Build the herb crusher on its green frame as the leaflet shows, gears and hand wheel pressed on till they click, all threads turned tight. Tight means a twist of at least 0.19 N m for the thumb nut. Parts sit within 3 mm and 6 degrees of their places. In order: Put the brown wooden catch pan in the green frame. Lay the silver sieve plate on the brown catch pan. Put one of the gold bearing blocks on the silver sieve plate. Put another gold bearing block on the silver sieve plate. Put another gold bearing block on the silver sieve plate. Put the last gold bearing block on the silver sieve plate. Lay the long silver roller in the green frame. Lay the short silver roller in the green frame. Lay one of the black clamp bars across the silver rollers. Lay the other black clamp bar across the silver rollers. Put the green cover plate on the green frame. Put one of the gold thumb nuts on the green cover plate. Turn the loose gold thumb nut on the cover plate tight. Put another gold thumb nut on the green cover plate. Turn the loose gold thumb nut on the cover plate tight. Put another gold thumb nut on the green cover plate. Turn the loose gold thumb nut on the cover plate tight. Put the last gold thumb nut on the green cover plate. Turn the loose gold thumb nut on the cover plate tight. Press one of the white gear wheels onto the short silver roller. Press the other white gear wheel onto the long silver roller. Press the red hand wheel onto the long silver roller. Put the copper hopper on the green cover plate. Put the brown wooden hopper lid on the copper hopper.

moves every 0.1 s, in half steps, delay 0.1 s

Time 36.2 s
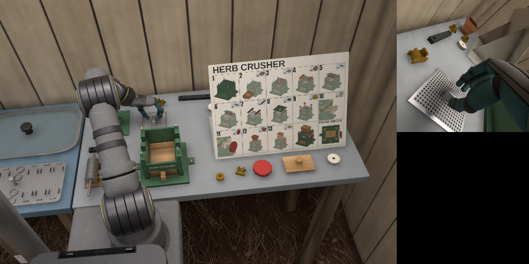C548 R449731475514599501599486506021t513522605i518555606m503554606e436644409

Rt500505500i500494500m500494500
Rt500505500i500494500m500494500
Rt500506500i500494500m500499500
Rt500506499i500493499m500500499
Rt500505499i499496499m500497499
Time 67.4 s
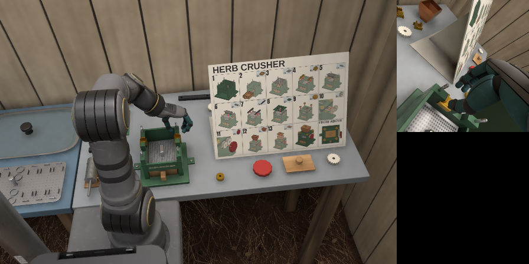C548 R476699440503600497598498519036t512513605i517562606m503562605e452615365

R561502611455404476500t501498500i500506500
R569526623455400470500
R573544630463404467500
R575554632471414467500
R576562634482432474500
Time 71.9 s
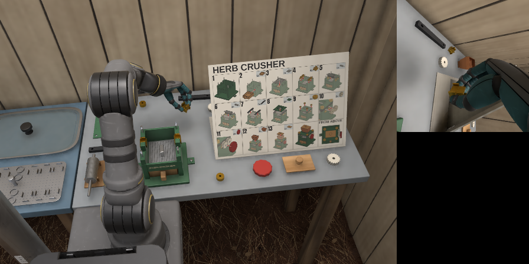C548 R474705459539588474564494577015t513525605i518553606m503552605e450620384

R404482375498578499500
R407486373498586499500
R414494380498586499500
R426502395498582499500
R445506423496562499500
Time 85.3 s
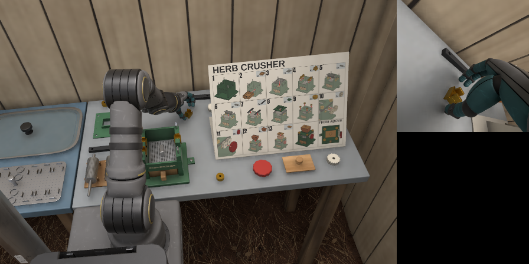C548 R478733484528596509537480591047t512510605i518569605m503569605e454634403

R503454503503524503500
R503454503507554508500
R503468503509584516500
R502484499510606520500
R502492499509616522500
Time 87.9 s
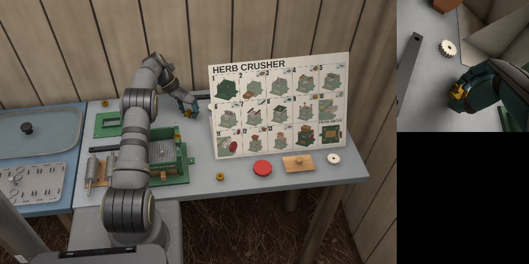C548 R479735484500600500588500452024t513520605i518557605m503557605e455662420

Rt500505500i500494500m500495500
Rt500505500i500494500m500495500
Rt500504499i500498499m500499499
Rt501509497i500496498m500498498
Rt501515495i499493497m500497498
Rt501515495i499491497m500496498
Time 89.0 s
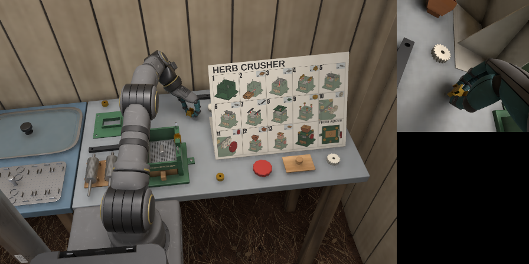C548 R483728479500600500588500453016t513525604i517553605m503553605e457649414

R517402363500490500500
R504406355498476501500
R492410350498462499500
R480418349498446499500
R466428347498430499500
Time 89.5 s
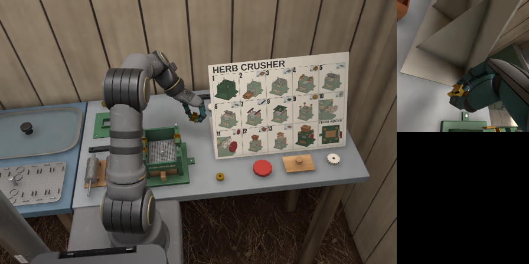C548 R486709451500600501594500466016t513525604i517553605m503553605e455621385

R452454362496428501500
R440490391496436501500
R445512429496456501500
R464516465
R484508488498490501500
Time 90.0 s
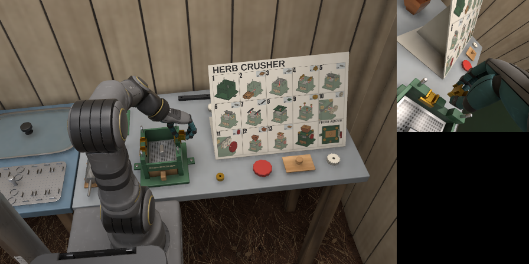C548 R476703428500600500600500507016t513525604i517553605m503553605e451614356

hold
hold
hold
R496506499511496486500
R491512498520494475500
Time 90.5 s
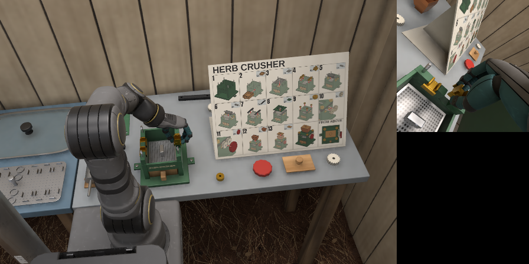C548 R474705427503600502599497511016t513525604i517553605m503553605e451614356

R489514497525492472500
R491512498520494477500t500513496
R496506499512496486500
R500504500
R501506502
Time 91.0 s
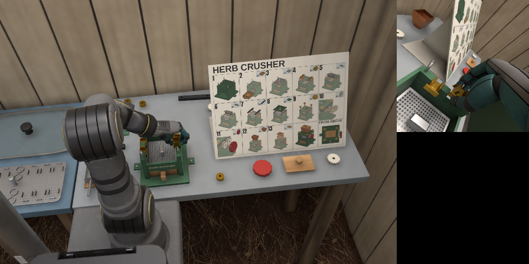C548 R473706427516598514598483513016t512525604i517553605m503554605e450614356

R501508502
R501508502
R502504499
R505502496
R507500496
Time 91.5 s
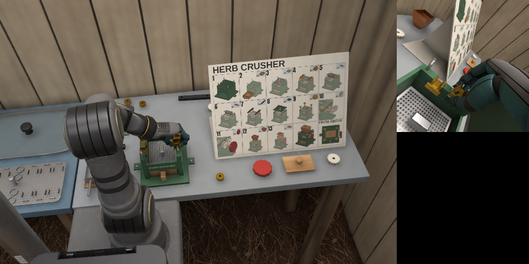C548 R473708427516598514598482513016t512525604i517553605m503554605e450614357

R508500498495502506500
R509502502489502512500
R507504504483502520500
R507506504479500521500
R506508505482500518500
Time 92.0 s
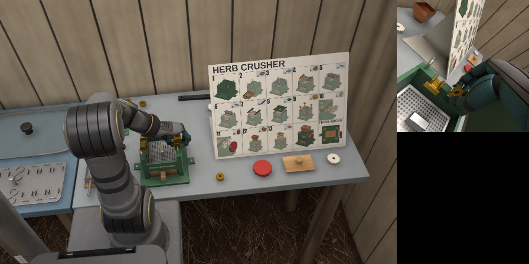C548 R474708427508600506599492513016t513524604i517553605m503553605e451614357

R504512505487500512500
R501518504492500509500
R501522502
R500522500
R500518500
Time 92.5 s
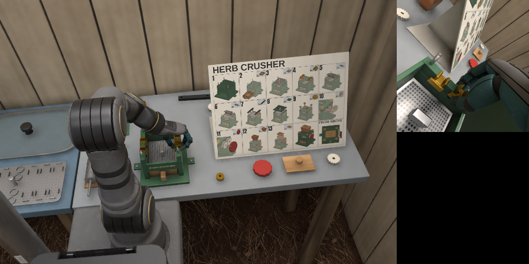C548 R474712427501600500599499513016t513524604i517553605m503553605e451615361

R500512500
hold
hold
hold
R502502501t499510497i500493498m501497499
Rt500503499i500498499m500499499
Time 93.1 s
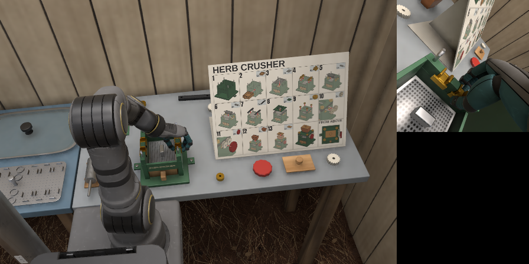C548 R474713427501600500599499513016t513524604i517553605m503553605e452615362

Rt500499500i500501500m500501500
R500494500t500499500i500502500
R501468502500496500500t500499500i500502500m500502500
R497440505500488500500t500498500i500503500m500503500
R488426516500456500500t500494500i500506500m500506500
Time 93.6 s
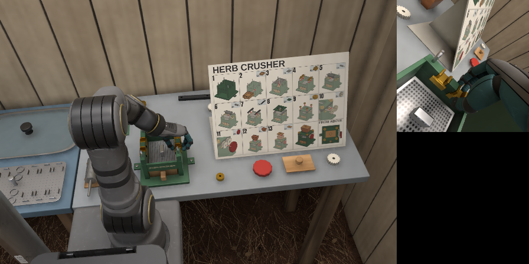C548 R474710427501600500599499515021t513522604i517556605m503555605e451614359

R473428527500420500500t500489500i500511500m500511500
R452438533500392500500t500485500i500515500m500515500
R432446531500380500500t500484500i500516500m500516500
R409456523500376500500t500489500
R392464516500376500500
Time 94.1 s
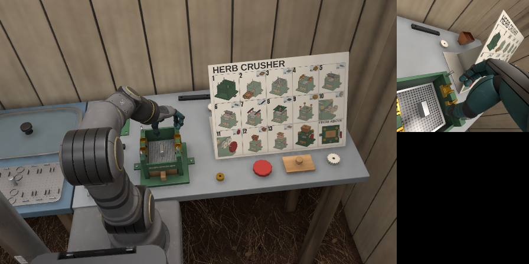C548 R462696433501600501560499580059t512503605i518575605m503575605e453616340

R378474510500374500500m500503500
R367484503499374502500
R361496496499374502500
R359506490499374502500
R361518483499374502500
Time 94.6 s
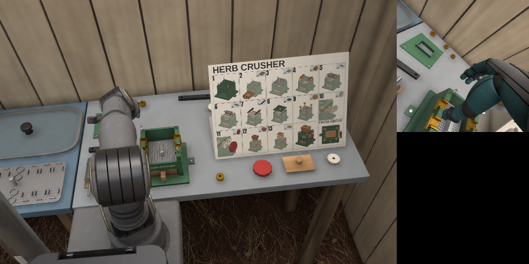C548 R437694433501600501485500599062t512502604i517576605m503577605e467619338

R366530478498374501500
R377544472498376501500e576514626
R388554469498378501500e569524644
R405568464499378502500e565542660
R423580461498378501500e557560667
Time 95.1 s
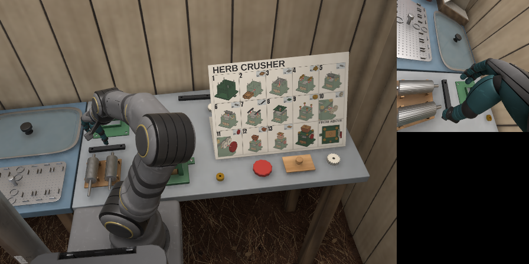C548 R411703427500600500410500544062t512502604i517576605m503577605e482622362

R448588459498388501500
R468584462498404501500
R486560473500434500500
R495532485
R500512494
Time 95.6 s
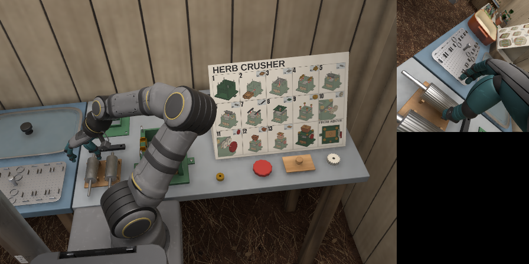C548 R405716421500600500400500492062t512502604i517576605m503577605e489635386

hold
R500500500
hold
R501510502t500505500i500495500m500495500
R501532504
R501554504t500505500i500495500m500495500
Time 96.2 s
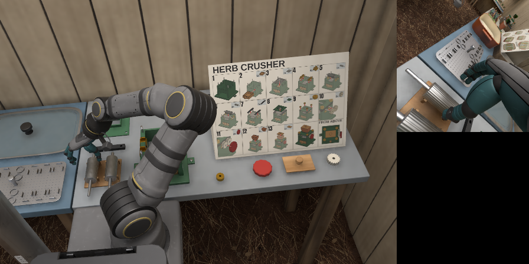C548 R405718420500600500400500491056t513505605i517573605m503574605e489635387

R503566503500502500500t500505500i500495500m500495500
R502562501t500504500i500495500m500495500
R502552499t500504500i500495500m500495500
R500536500500500500500t500504500i500495500m500495500
R500520500t500504500i500495500m500495500
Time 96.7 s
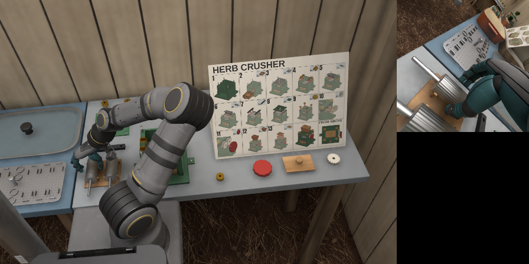C548 R405730421500600500400500492045t513510605i517567605m503567605e487639394

Rt500504500i500495500m500495500
Rt500504500i500495500m500495500
Rt500504500i500495500m500495500
Rt500504500i501500500m500495500
Rt500500499i500499500m501500500
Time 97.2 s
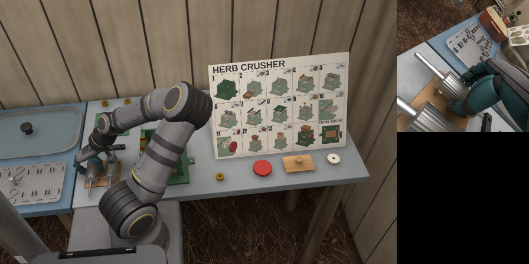C548 R405731421500600500400500492034t513515604i518562606m503562606e487639394

Rt501510498i500493498m500497499
Rt502521495i499485496m500493498
Rt503529491i499480494m500489496
hold
Rt503528491i500480494m501489497
R502496501m501489497
R502470501500494500500
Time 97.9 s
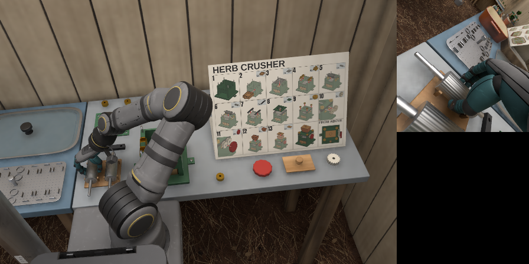C548 R405731421500600500400500492030t513518604i518560605m503560605e487639394

R504436501500486500500
R518402503500468500500
R535380504500448500500
R562378506500432500500
R586386507498424501500
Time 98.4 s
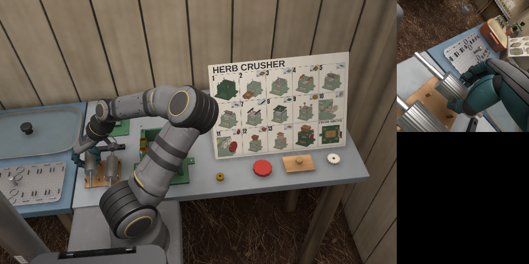C548 R409716421500600500404500473030t513517604i519559605m504560605e493640389

R609406509498422501500
R622424511498424501500
R633442512498424501500
R639458512500424500500
R641476512500420500500
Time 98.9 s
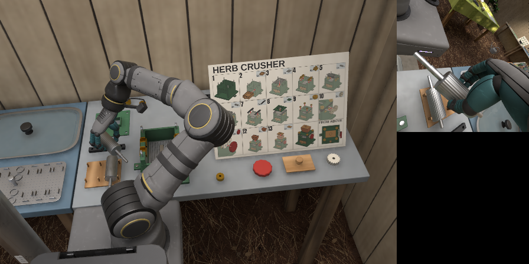C548 R434698423499600500435500424030t513517604i519559605m504560605e500647386

R641492512499418498500e512516498
R629512511499414498500e498494499
R614528510499414496500e483472499
R583540506498420499500e476468503
R556544504498430499500e482482510
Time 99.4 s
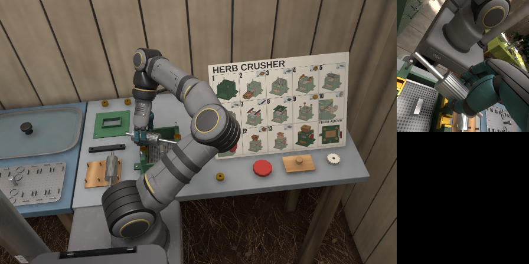C548 R459701425499600500487500401030t513517604i519559605m504560605e500646385

R528532504499452498500
R513518502499472498500t503530490
hold
hold
hold
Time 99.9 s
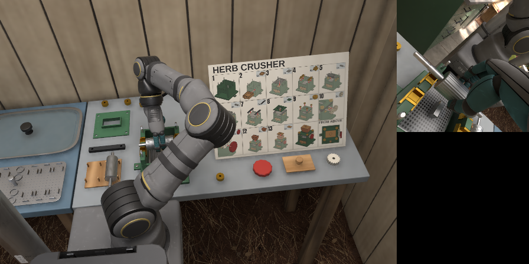C548 R463705425500600499509499400030t513517604i519559605m504560605e499645387

R498506499501502502500
R496512499501504504500
R496518499
R498520499
R500520500
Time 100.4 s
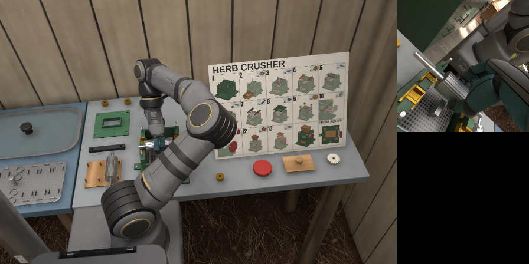C548 R462708425498600500508500400030t513517604i519559605m504560605e500647387

R500516500
R500512500
hold
hold
hold
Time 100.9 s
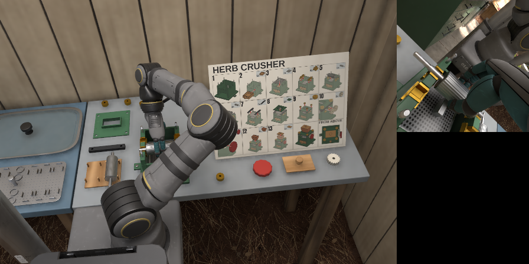C548 R462711425498600500507500400030t513517604i519559605m504560605e500648388

hold
R501500502t502516497i499490498m500495499
Rt499500500i500499500m500499500
Rt500499500i500501500m500501500
Rt500499500i500502500m500502500
R500498500t500499500i500502500m500502500
Rt500498500i500503500m500503500
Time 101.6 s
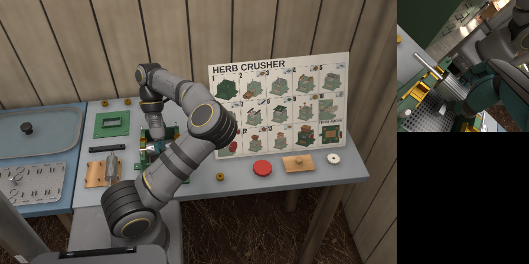C548 R462711425498600500507500400035t513514605i519561605m504562606e500648388

Rt500492500i500508500m500508500
Rt500489500i500513500m500513500
Rt500485500i499517500m500516500
Rt500484499i499518499m500518499
Rt500485498i499515498m499516499
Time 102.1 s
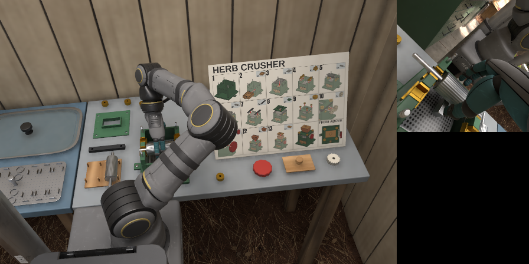C548 R462711425498600500507500400068t513499605i518580606m504579606e500648388

hold
hold
Ri500502500
hold
hold
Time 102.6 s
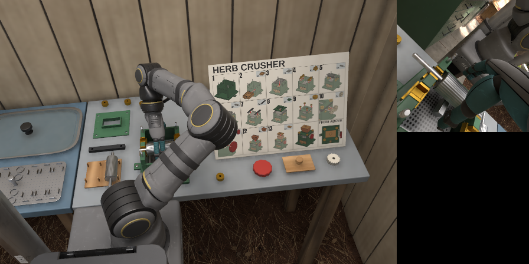C548 R462711425498600500507500400081t513490603i518590604m503590605e500648388

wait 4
R500500500
R500502500
R500492500
R500470500
R498454501
R496448499
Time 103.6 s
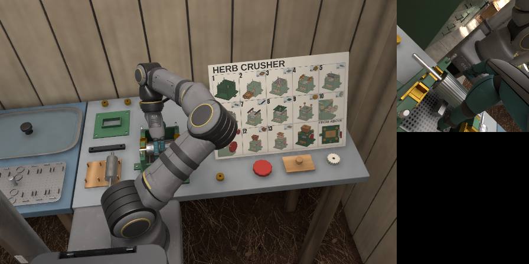C548 R462709425498600500507500400081t513489603i518589604m503590605e500646387

R468448499
R426444497499500498500
R384456495
R354482494
R345518492499500498500
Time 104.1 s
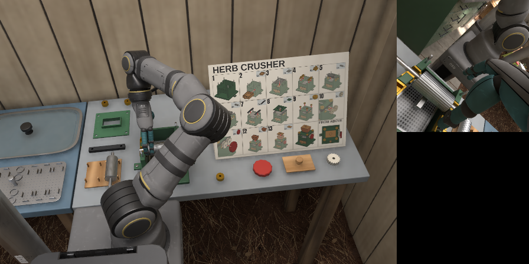C548 R450698424499600500508500400081t513489603i518589604m503590605e493642392

R347550492
R368572492502500499500
R400586495502500499500
R438576496
R470550499
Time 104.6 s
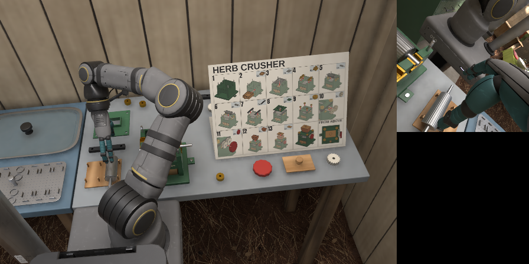C548 R423709423501600500508500400081t513489603i518589604m503590605e479647406

hold
hold
hold
hold
R501524502
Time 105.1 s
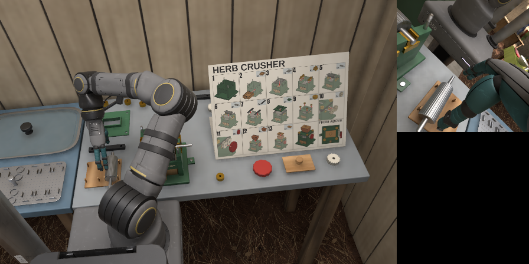C548 R420714423501600500508500400081t513489603i518589604m503590605e479648408

R503550503499498502500
R503568503
R502566501
R502554499
R500540500
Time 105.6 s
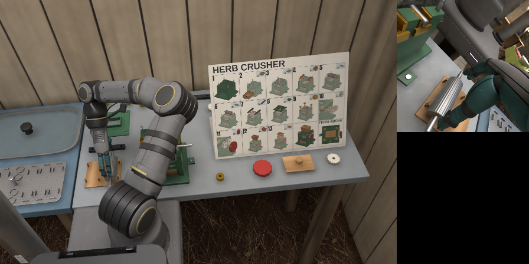C548 R421725423500600500509500400081t513489603i518589604m503590605e478654411

R500524500
hold
hold
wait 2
R502500501t500510501i500495501m500494500
hold
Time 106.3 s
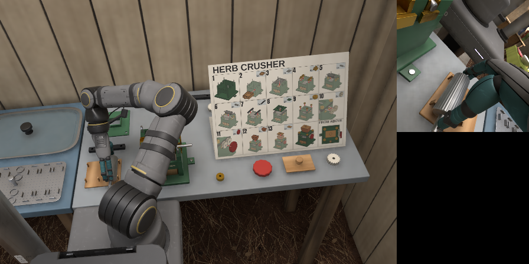C548 R420728423499600500509500400081t513489603i518589604m503590605e478655411

R502502501t500509501i500495501
Rt500503501i500498501m500499501
R500500500t500513502i500490503m500495501
Rt501526501i500482503m500491501
Rt501535498i499475502m500488500
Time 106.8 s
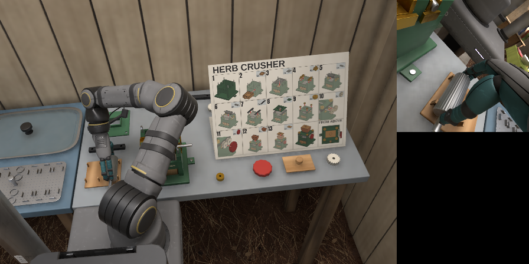C548 R421729423499600500509500400077t513496604i518586605m503585606e478655411

hold
Ri499478502
Rm501489500
Rt502534498m501488500
hold
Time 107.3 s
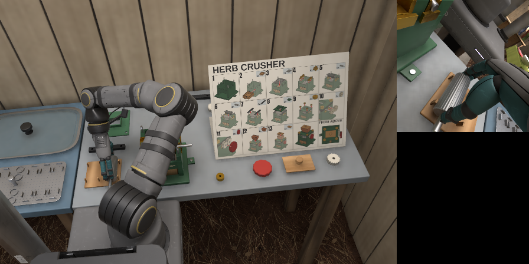C548 R421729423499600500509500400074t513498604i518584606m503585605e478655411

R500498500
R500494500
R500490500e495490497
R502486499
R502486499
R502488499
R500490500
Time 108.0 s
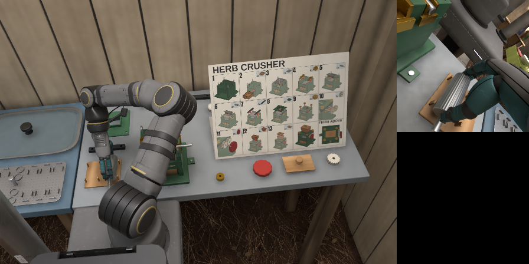C548 R421727423500600500509500400074t513498604i518584605m503585605e478653411

hold
hold
hold
R502476501500520500500
R502454501500542500500
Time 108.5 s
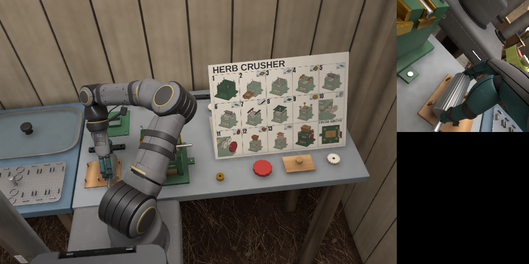C548 R420726423499600500507500400075t513498604i518585605m503585605e478653410

R507436502500566500500
R509432502500580500500
R514434504500590500500
R516436504500594500500
R521440506500596500500
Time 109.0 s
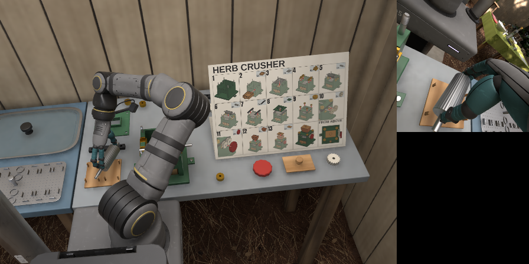C548 R422713424500600501454501411075t513498604i518585605m503585605e488645399

R523442508498596501500e539448402
R528444508498594501500e531448395
R530446508499594502500e521450389
R532450509501594502500
R535452510500594500500
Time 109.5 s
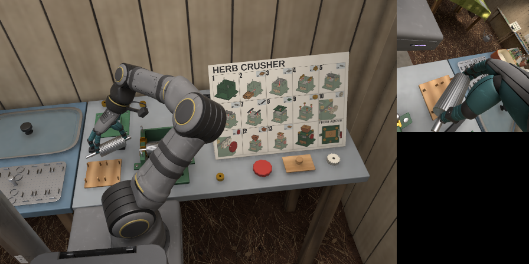C548 R427701425500600501408500460075t513498604i518585605m503585605e494634377

R537456512500594500500
R537458512500594500500t503534498i498478502
R539462511500594500500
R541464513500594500500
R541468513500594500500
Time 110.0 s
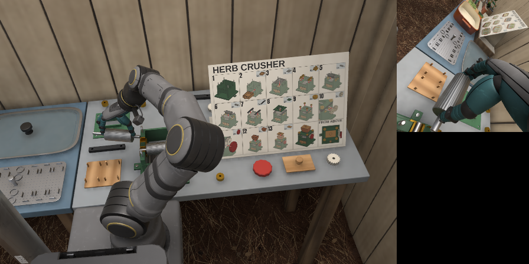C548 R435693428501600501403501526075t514498604i517585605m503584605e490627354

R541470513501594502500
R541476513501594502500
R544478514500594500500
R544482514500596500500
R542486514500596500500
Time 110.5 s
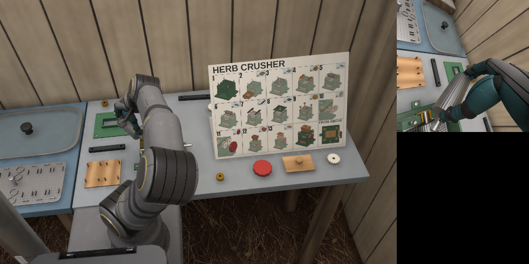C548 R444688430501600501441500581075t514498604i517585605m503584605e478623336

R541492513500596500500t500534498
R539494513500594500500
R537500512500594500500
R535502512500594500500
R535508512500596500500e412486514
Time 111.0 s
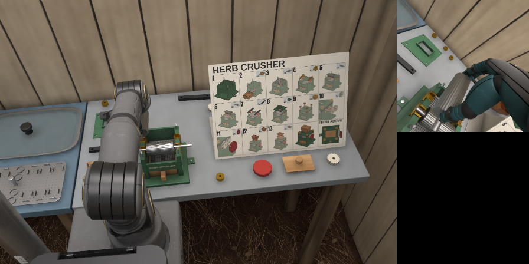C548 R452688432501600500511500599075t514498604i517585605m503584605e458620331

R533512511500596500500
R531518512502596499500
R528522510502596499500
R524528510502596499500
R521532508502596499500
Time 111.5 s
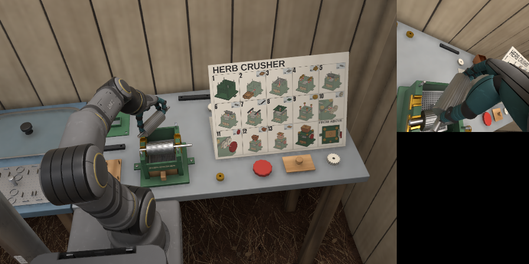C548 R458692434501600499571500570075t514498604i517585605m503584605e444617339

R517538507502594499500
R514542506502594499500
R509544503502586499500
R507540502502574499500
R502528501500550500500t499534498m502488500
